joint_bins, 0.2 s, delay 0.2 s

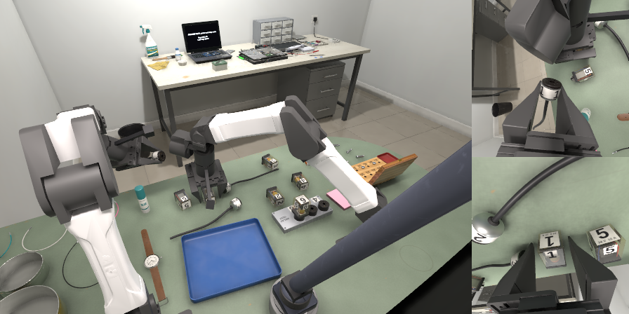R joints 48 47 61 63 103 53, 384 48 15, 26 -5 -96, 12 99 -2, 60. L joints -2 15 92 53 48 63, 447 167 174, 27 -67 -69, -74 32 -60, 31. Camera -203 212 611, 74 -33 -59, -42 -91 -2

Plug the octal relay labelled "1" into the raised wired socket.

128 128 128 128 128 128 84 128 128 128 128 128 128 72
